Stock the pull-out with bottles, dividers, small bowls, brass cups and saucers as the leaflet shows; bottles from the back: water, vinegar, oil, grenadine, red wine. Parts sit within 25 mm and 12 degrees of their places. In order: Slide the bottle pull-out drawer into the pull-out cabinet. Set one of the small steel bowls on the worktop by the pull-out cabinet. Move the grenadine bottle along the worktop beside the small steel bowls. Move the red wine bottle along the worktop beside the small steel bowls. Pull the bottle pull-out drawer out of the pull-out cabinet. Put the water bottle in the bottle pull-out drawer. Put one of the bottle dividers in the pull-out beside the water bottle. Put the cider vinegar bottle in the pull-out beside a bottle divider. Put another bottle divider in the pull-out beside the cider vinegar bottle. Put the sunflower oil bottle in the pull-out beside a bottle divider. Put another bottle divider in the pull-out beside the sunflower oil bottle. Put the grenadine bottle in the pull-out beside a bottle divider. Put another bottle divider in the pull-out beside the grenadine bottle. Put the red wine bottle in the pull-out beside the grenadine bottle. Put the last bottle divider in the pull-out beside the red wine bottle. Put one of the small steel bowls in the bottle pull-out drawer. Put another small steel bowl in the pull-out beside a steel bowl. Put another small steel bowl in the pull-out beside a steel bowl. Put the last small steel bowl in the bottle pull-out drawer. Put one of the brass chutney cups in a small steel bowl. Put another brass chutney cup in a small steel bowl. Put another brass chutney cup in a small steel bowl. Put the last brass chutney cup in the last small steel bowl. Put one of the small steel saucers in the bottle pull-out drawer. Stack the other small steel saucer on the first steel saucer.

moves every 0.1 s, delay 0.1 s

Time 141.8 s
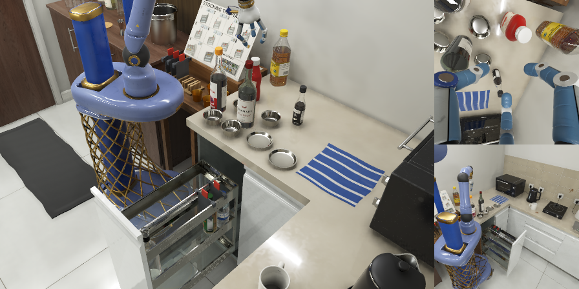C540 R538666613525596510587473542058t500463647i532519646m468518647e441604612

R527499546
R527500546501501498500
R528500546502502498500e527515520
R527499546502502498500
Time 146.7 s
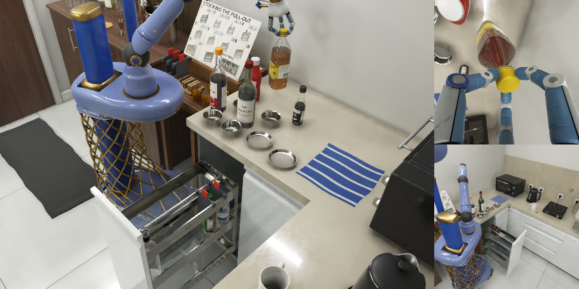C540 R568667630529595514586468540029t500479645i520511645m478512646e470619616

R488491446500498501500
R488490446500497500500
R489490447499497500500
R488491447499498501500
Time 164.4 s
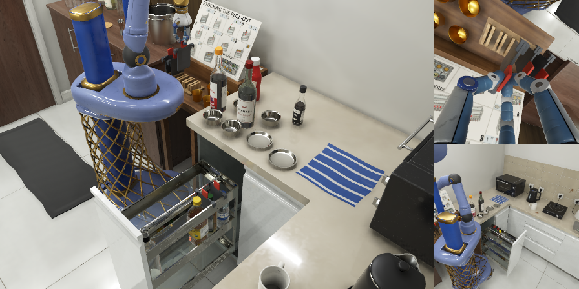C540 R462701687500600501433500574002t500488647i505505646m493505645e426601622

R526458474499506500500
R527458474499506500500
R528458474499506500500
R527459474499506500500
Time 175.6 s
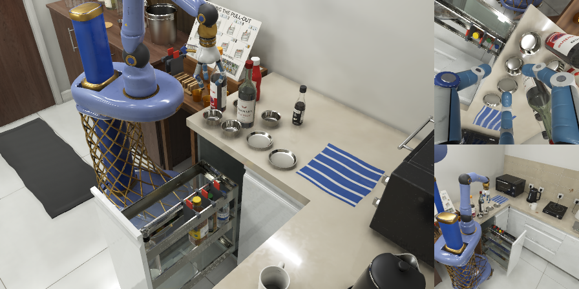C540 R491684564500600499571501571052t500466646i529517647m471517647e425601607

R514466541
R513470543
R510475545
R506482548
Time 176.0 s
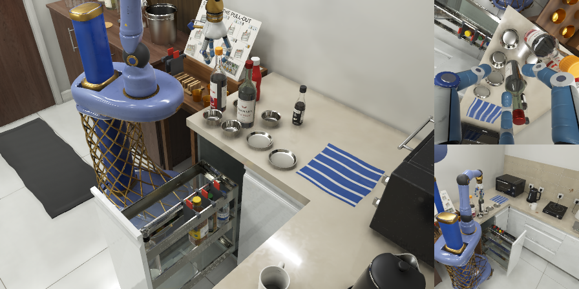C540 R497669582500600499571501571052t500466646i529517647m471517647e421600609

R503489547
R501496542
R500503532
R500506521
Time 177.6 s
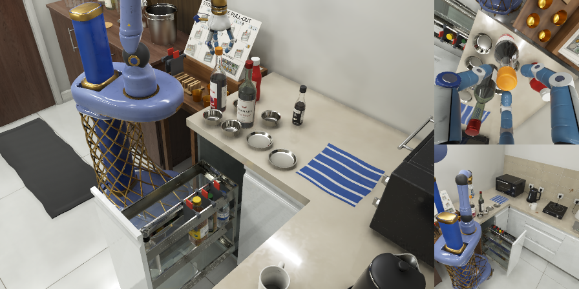C540 R501676607500600500571500571046t500469646i526515647m473516647e421600611

Rt500512500i489493500m511494500
Rt500509500i498499499m508495500
Rt500509495i486492492m513493493
Rt500517489i475485483m523487484
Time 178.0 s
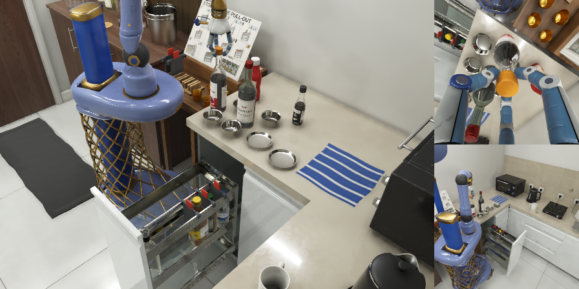C540 R501678607500600500571500571026t500480648i519511648m481511648e422600611

Rt500518489i474484482m524486483
Ri476485484m522488485
Rt500518490i474484482m524487483
R499495500t500522487i470482477m529484479
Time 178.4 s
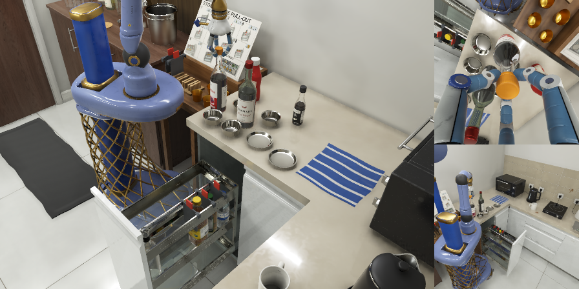C540 R501679607500600500571500571021t500482645i516510646m484509646e422600611

R499493500t500523486i468481475m530484477
R499490500
R500485500
R500479500
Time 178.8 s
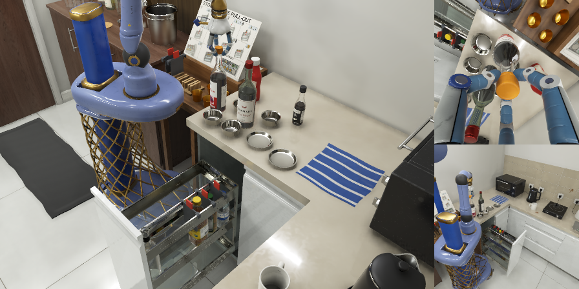C540 R501678607500600500571500571020t500483645i516510646m484509645e422600611

R499474498
R498467495
R498466490
R498470485
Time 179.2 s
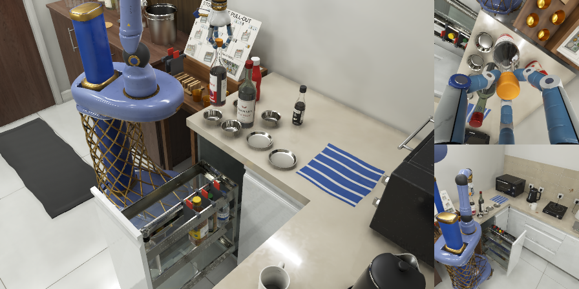C540 R501668606500600500571500571020t500483645i516510646m484509645e420600611

R497474479
R496477473
R495484466
R494491460
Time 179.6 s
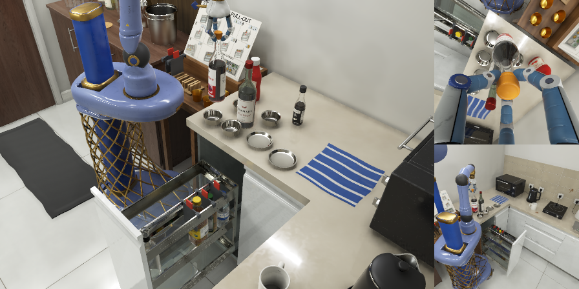C540 R499657595500600501571500571020t500483644i516510646m484509645e420600610

R493498455
R491505452
R490510451
R489512451
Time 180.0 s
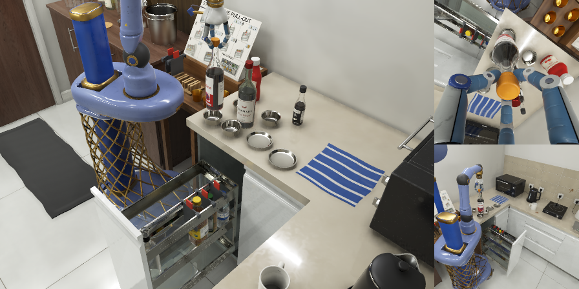C540 R496659578500600501571499571020t500483644i516510646m484509645e422600609

R488514452
R487516454
R486519456t500521488m530485477
R484521457
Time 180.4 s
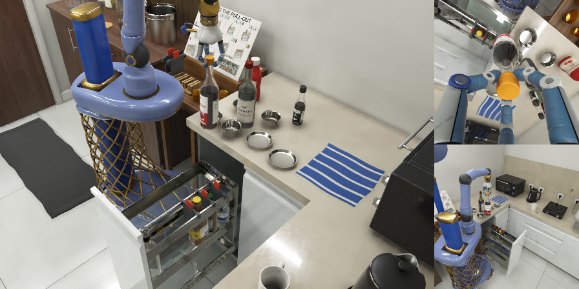C540 R491666557500600501571499571020t500483644i516510646m484509645e427601605

R483524459
R482526461
R482528462
R482528463e518506485
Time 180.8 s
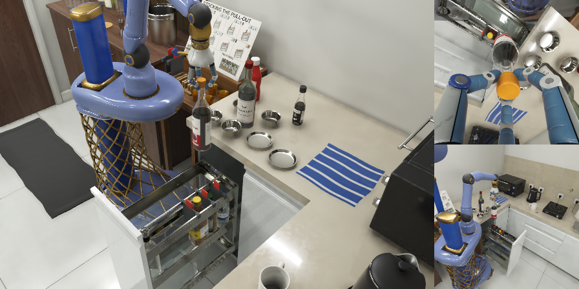C540 R483679538500600501571499571020t500483644i516509646m485509645e433602599

R481529463e519508484
R481530464
R480531465498501500500
R480531466
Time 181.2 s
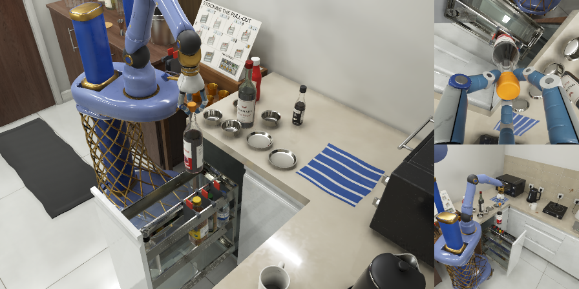C540 R474695520500600501571499571020t500483644i516509646m485509645e443608588

R482531469
R484529472
R486525476
R488521480
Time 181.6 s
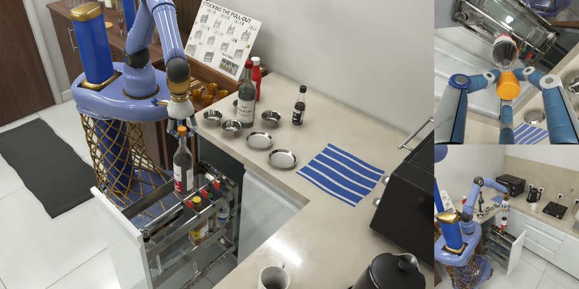C540 R467709508499600501571500570020t500483644i516509646m485509645e447613579

R490516484
R493512487i467482474
R495508492
R497504496
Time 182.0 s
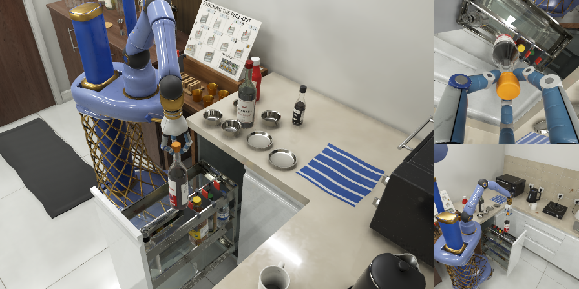C540 R462718500499600501571500570020t500483644i516509646m485509645e449618571

R499500499
hold
hold
hold
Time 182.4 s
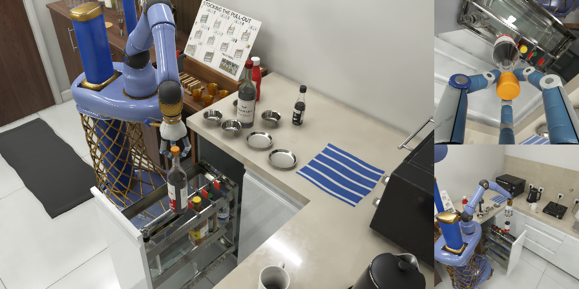C540 R462721499499600500571500570020t500483644i516509646m485509645e449619569

hold
hold
R499494501
hold
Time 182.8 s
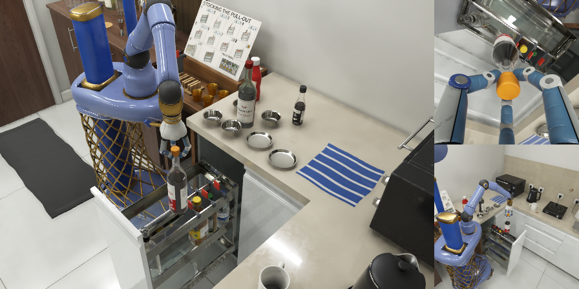C540 R462721499500600500571500570019t500483644i516509646m485509645e449619569

hold
hold
R500498501
R500501502
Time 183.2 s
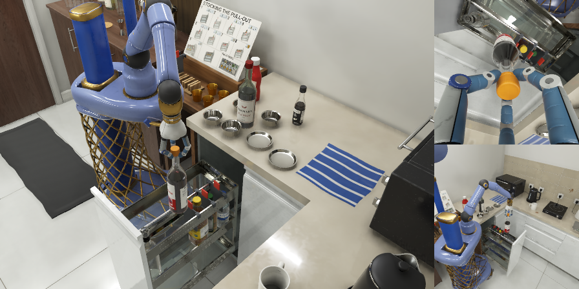C540 R462720499500600500571500570019t500483644i516509646m485509645e449619569

R500507503
R499514504
R499522504
R499529503e509512490
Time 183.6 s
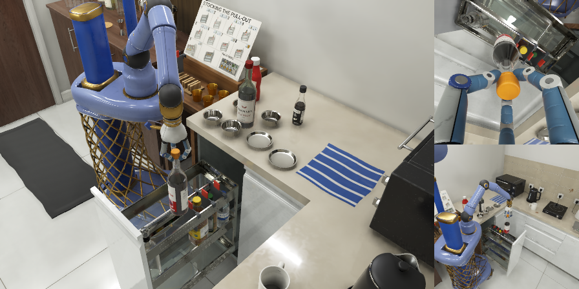C540 R462727500500600500571500570019t500483644i516509646m485509645e450621567

R499535501t501520488i467482473
R500539501
R499542501500500499500
R500543501501500499500
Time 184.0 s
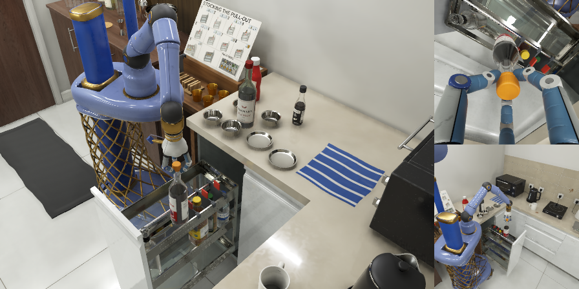C540 R462743501499600501571500570019t500483644i516509646m485509645e454628562

R500544500
R500545500500500499500e507530479
R500545500500500499500t500522487i469482476m529483478
R500545501
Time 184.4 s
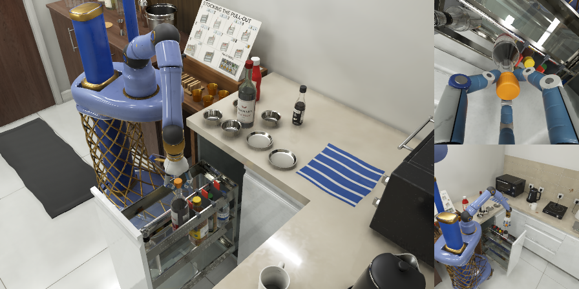C540 R462765501500600503571498570019t500483644i516509646m484509645e456640552

R500543501
R500540501
R500535501
R500529500
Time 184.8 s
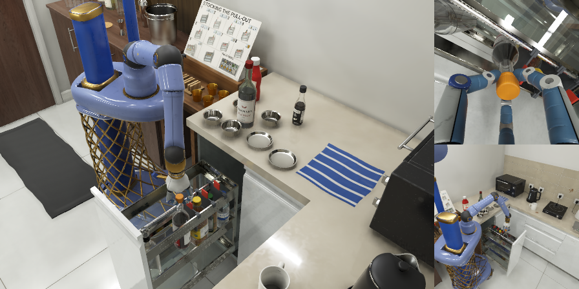C540 R462788501501600503571497571019t500483644i516509646m484508645e457659542

R500521500
R500513500
R500507501
R500503501
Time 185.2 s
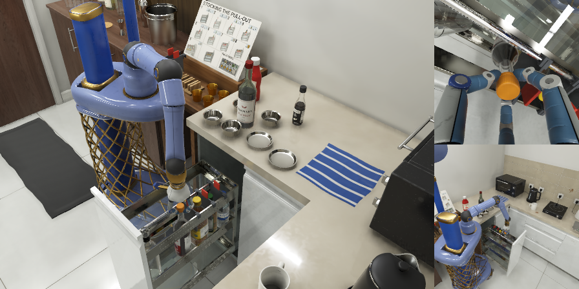C540 R462798500501600503571498571019t500483644i516509646m484508645e457665540

R500500501
R500498501
Re502503501
hold
hold
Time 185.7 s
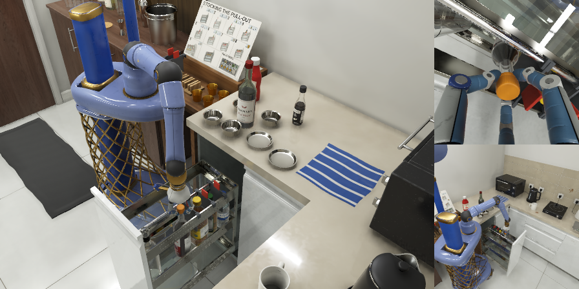C540 R462800501501600502571498571019t500483644i516509646m484508645e457667540

R500502500501500500500t500517491i476486484m523487485
Rt500506497i491495496m509495496
R500501501t500499500i500500501m500500501
Rt500499500i501501500m499501500
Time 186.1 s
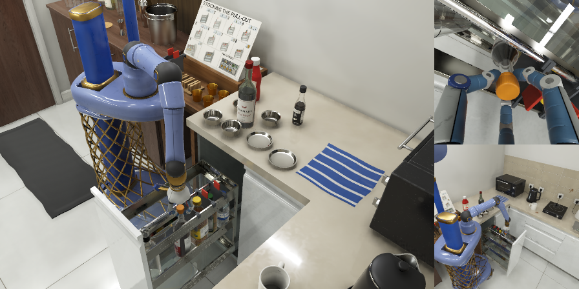C540 R462800500501600503571497571021t500482645i517509646m484508645e457667540

Rt500499500i501501500m499501500
Rt500499499i501501499m498501499
Rt500495500i506504500m494504500
Rt500491501i507504500m493505501
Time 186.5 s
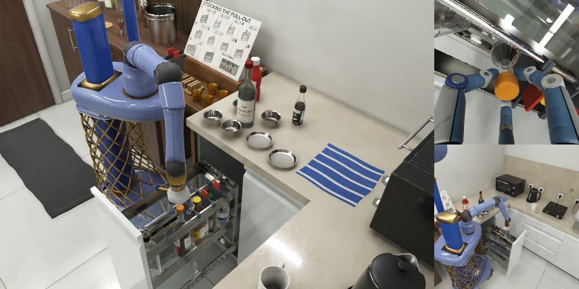C540 R462800501501600503571497571026t500478645i518511646m482509645e457667540

Rt500490502
Rt500493501i504502500
Rt500499500m498502500
Rt500502500
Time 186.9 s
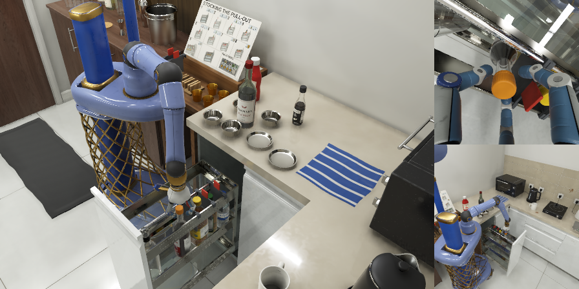C540 R462800501501600503571497571044t500468646i526515646m475514646e457668540

Rm499501500
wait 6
R500500499
hold
hold
hold
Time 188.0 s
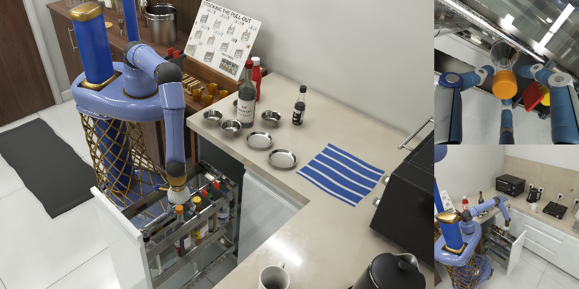C540 R462800500501600503571497571043t500470646i526515646m474515646e457668539

R500495500
R500489500
R500479500e502483506
R499469500500499500500t500502500i499499500m502499500e502475509
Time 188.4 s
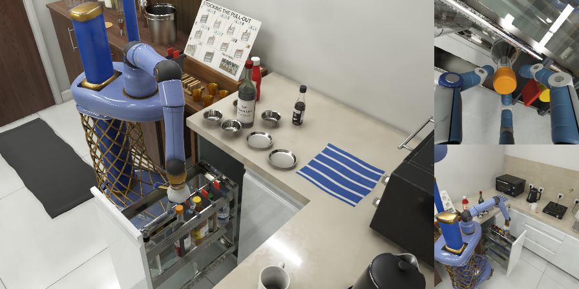C540 R462797500501600503571497571043t500470646i526515646m474515646e457666540

R500460501499497500500t500505500i497498500m504498500e500467512
R502456505500496500500e499463515
R505457514500494500500t500504500i497498500m504498500e500462520
R508461523500492500500t500504500i497498500m504498500e502463524
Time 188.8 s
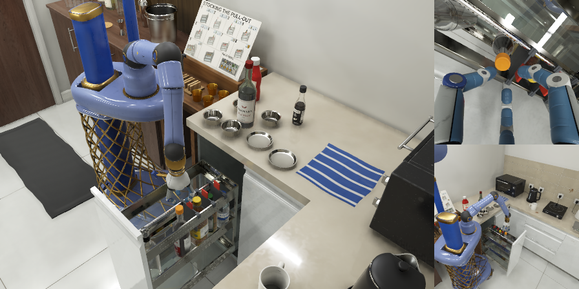C540 R463777503501600502566498575035t500475646i523513646m478513646e457647548

R510465533501491500500i497498500
R513469539501491501500t500501500i500501500m500499500
R514472542500490501500t500505498i494497498m506496497
R514472544500490500500t500500501i499500500m500499500
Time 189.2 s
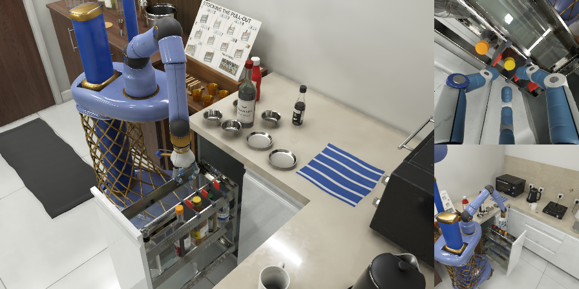C540 R468764517501600502557498582030t500478646i521512646m481511646e458635557

R514471544501490500500t500502499i498499499m503499499
R515472544501490500500t500506498i493496497m507496497
R515472544501490501500t500498500i500500501m498501501
R514472544501490501500e496476540
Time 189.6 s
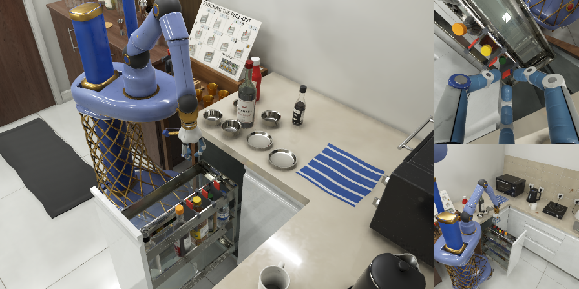C540 R474752536501600501544498590018t500483645i516509644m486508644e457622572

R514472543501490500500e492478539
R515472544501490500500
R514472544500490500500
R514473544500490500500
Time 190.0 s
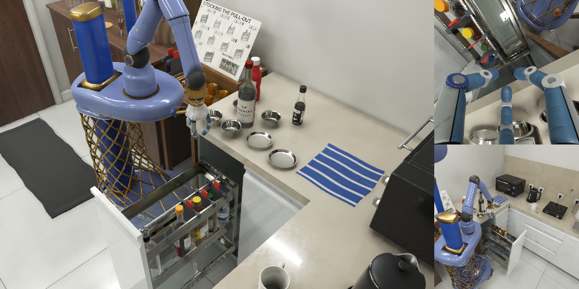C540 R481739556501600501529498596027t500478646i519511646m481511646e453611590

R513478546501490501500
R511483548501489501500
R510487550501488500500
R508491552501487500500
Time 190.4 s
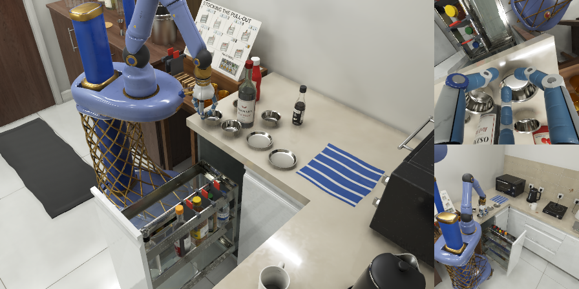C540 R486730576501600501514499599027t500478646i519511646m481511646e444605602

R507494552501487500500
R508495553501487500500
R508495553501487500500
R506495553500487500500
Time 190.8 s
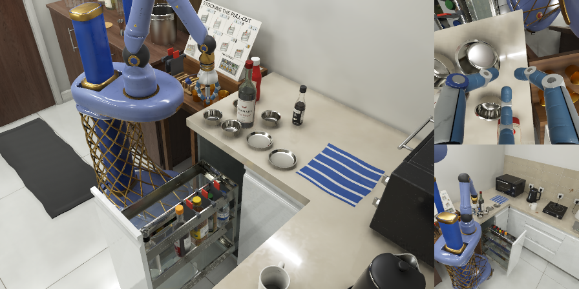C540 R490728599501600501494499600027t500478646i519511646m481511646e439603609

R503495552501487500500
R498494551501488500500
R490493550501489500500
R483493549501490500500
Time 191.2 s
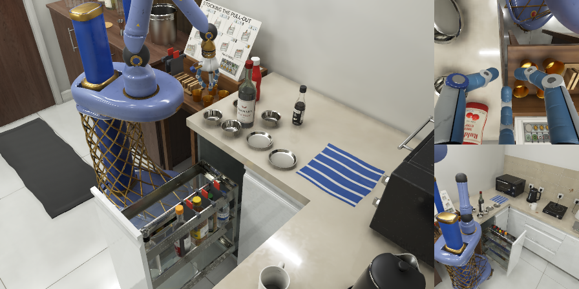C540 R490725622501600500475500597027t500478646i519511646m481511646e437603614

R477493547501491500500
R474493546501491500500
R474493546501491500500
R473493546501491501500
